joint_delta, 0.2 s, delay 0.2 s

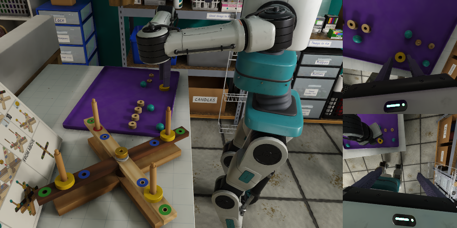R joints 140 38 -92 115 -42 98 -100, 277 -128 347, 0 0 -100, 0 -100 0, 128. L joints 81 23 -88 105 -98 90 115, 404 52 45, 0 0 -100, 55 -83 0, 51. Torso joints 386. Base. Camera 102 991 568, 22 -79 -57, -95 -29 3

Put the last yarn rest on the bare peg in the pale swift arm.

L479496485491475481498500 B500500500
